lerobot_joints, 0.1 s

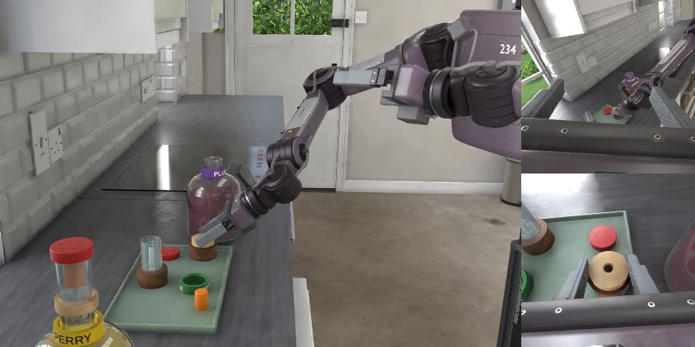R joints 61 46 -92 91 -16 -62 -62, 642 -258 962, 75 -32 -59, -39 -92 0, 49. L joints 22 35 9 123 -70 14 -135, 473 93 1322, 34 -94 -7, -89 -30 -34, 110. Torso joints 853. Camera 943 849 1441, -35 -89 -28, -93 36 1
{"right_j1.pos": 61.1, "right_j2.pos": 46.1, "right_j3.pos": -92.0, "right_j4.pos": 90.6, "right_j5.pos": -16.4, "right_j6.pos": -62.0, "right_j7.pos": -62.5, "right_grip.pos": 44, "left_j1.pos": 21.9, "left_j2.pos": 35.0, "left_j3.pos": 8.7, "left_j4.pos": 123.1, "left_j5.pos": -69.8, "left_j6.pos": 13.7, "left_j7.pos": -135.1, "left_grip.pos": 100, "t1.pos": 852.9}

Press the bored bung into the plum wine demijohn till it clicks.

{"right_j1.pos": 61.1, "right_j2.pos": 46.1, "right_j3.pos": -91.9, "right_j4.pos": 90.6, "right_j5.pos": -16.5, "right_j6.pos": -62.0, "right_j7.pos": -62.5, "right_grip.pos": 32, "left_j1.pos": 21.9, "left_j2.pos": 35.0, "left_j3.pos": 8.7, "left_j4.pos": 123.1, "left_j5.pos": -69.8, "left_j6.pos": 13.7, "left_j7.pos": -135.1, "left_grip.pos": 100, "t1.pos": 852.9}
